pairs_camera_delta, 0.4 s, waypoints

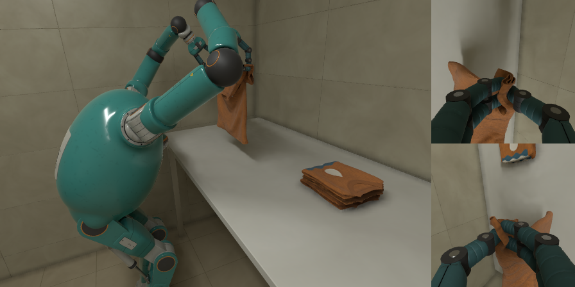R 113 -282 916, 62 62 49, -69 72 -3, 0, tips 0 -8 147, 12 4 148, -12 7 147. L -19 -391 1245, 63 60 49, 68 -73 2, 0, tips 0 10 145, 12 -4 147, -12 -3 147. Base. Camera 490, -5 -94 -34

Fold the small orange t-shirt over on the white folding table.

R: position x=-12 y=+4 z=-6 rotation rx=+2.4 ry=+3.4 rz=+4.1 thumb thumb_x=+0 thumb_y=+28 thumb_z=-17 index index_x=+0 index_y=-23 index_z=-13 middle middle_x=+0 middle_y=-21 middle_z=-11 | L: position x=+26 y=-2 z=+5 rotation rx=+3.1 ry=+4.3 rz=+1.6 thumb thumb_x=+0 thumb_y=-26 thumb_z=-14 index index_x=+0 index_y=+20 index_z=-11 middle middle_x=+0 middle_y=+19 middle_z=-11 | base forward=+0 left=+0 turn_left=+0.0
